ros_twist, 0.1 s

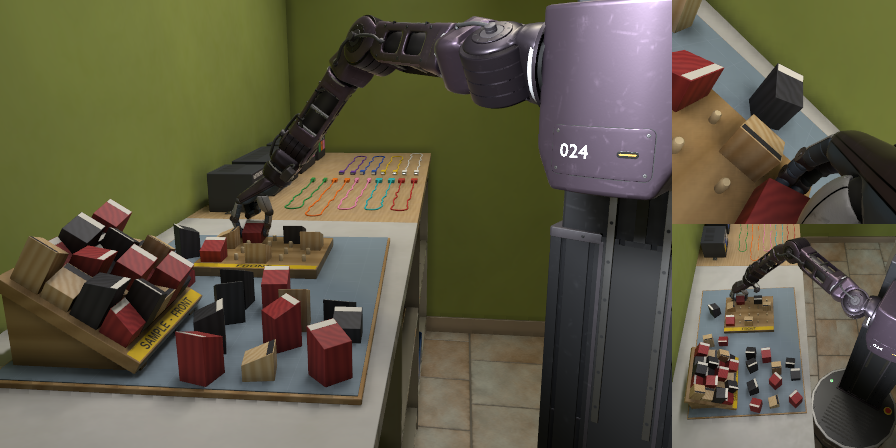R 62 -712 48, 2 0 -100, 58 -81 1, 34, tips 12 15 104, 20 62 105, 6 62 105, -8 36 47, -18 35 43. Base. Camera 877 276 393, -71 -66 -25, -67 74 -2

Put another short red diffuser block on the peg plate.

twist: {linear: {x: 0.001, y: -0.005, z: 0.007}, angular: {x: 0.00, y: 0.00, z: 0.00}}
gripper: {position: 0.036}
thumb: {thumb_x: 0.000, thumb_y: -0.034, thumb_z: 0.000}
index: {index_x: 0.002, index_y: 0.020, index_z: -0.011}
middle: {middle_x: 0.011, middle_y: 0.020, middle_z: 0.000}
ring: {ring_x: 0.000, ring_y: 0.000, ring_z: 0.000}
little: {little_x: 0.000, little_y: 0.000, little_z: 0.000}
cmd_vel: {linear: {x: 0.000, y: 0.000}, angular: {z: 0.00}}
